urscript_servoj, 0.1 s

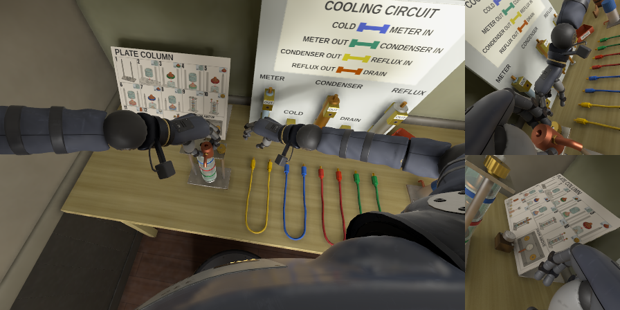R joints 30 59 -67 102 25 -12 32, 509 -203 124, 28 20 -94, 75 56 34, 35, tips 15 22 125, 24 72 125, 7 72 125, -10 40 66, -21 39 59. L joints 93 33 -116 119 47 -24 42, 424 -30 273, 7 -18 -98, -33 92 -20, 25, tips 15 -27 124, 24 -67 125, 6 -67 125, -10 -43 56, -22 -42 51. Torso joints 859. Base. Head -15 60. Camera 115 -17 753, 49 -13 -86, -27 -96 0
servoj([0.5207, 1.0220, -1.1615, 1.7721, 0.4370, -0.2153, 0.5671]) # right
rq_move(161) # right
set_thumb([0.015, 0.022, 0.125]) # right
set_index([0.024, 0.072, 0.125]) # right
set_middle([0.007, 0.072, 0.125]) # right
set_ring([-0.010, 0.040, 0.066]) # right
set_little([-0.021, 0.039, 0.059]) # right
servoj([1.6283, 0.5777, -2.0281, 2.0747, 0.8279, -0.4153, 0.7283]) # left
rq_move(188) # left
set_thumb([0.015, -0.027, 0.124]) # left
set_index([0.024, -0.067, 0.125]) # left
set_middle([0.006, -0.067, 0.125]) # left
set_ring([-0.010, -0.043, 0.056]) # left
set_little([-0.022, -0.042, 0.051]) # left
set_torso([0.859])
set_base([0.000, 0.000, 0.0000])
set_head([-0.2683, 1.0401])

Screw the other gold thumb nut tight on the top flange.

servoj([0.5215, 1.0230, -1.1619, 1.7728, 0.4381, -0.2154, 0.5674]) # right
set_ring([-0.010, 0.041, 0.065]) # right
set_little([-0.022, 0.040, 0.058]) # right
servoj([1.8267, 0.4631, -2.2637, 1.9257, 1.1308, -0.1321, 0.5265]) # left
rq_move(227) # left
set_thumb([0.016, -0.045, 0.119]) # left
set_index([0.022, -0.059, 0.123]) # left
set_middle([0.006, -0.059, 0.122]) # left
set_little([-0.021, -0.041, 0.051]) # left
set_base([0.000, 0.000, -0.0003])
set_head([-0.2699, 1.0380])
